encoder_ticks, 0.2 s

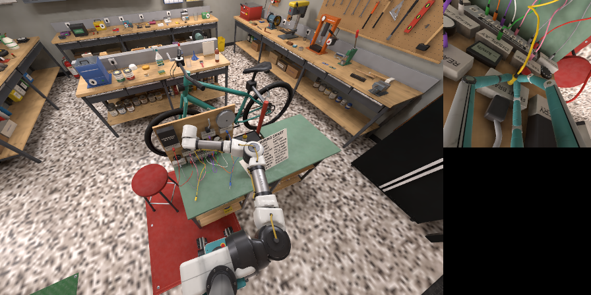R joints 89 20 -93 85 67 -73 -30, 733 0 290, 44 7 -89, -16 99 0, 4, tips 0 -18 197, 4 1 201, -2 1 200. Torso joints 491. Base. Camera 10 -29 1170, 57 -17 -80, -30 -95 -1
3062,2271,992,3016,2813,1214,1709,4,0,-18,197,4,1,201,-2,1,200,491,0,0,2048

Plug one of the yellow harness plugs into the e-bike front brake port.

3061,2270,992,3012,2810,1218,1705,11,0,-29,197,5,3,199,-6,3,200,491,0,0,2048
